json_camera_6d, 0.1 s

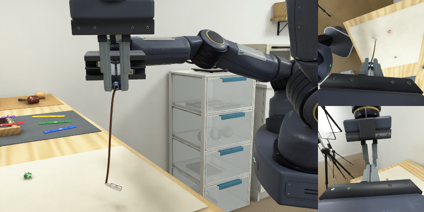R -69 -43 487, 14 36 -92, -99 4 -14, 3. L -65 -36 457, -1 93 36, -99 4 -13, 13. Camera 230, -1 -98 -19
{"right": {"position": [-0.069, -0.043, 0.487], "rotation": [0.017, -0.932, -0.362, -0.990, 0.036, -0.140], "gripper": 0.003}, "left": {"position": [-0.065, -0.036, 0.457], "rotation": [0.140, 0.353, -0.925, -0.990, 0.043, -0.133], "gripper": 0.013}}

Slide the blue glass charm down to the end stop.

{"right": {"position": [-0.073, -0.030, 0.502], "rotation": [0.026, -0.919, -0.394, -0.989, 0.035, -0.145], "gripper": 0.000}, "left": {"position": [-0.064, -0.018, 0.452], "rotation": [0.144, 0.345, -0.927, -0.990, 0.044, -0.138], "gripper": 0.010}}
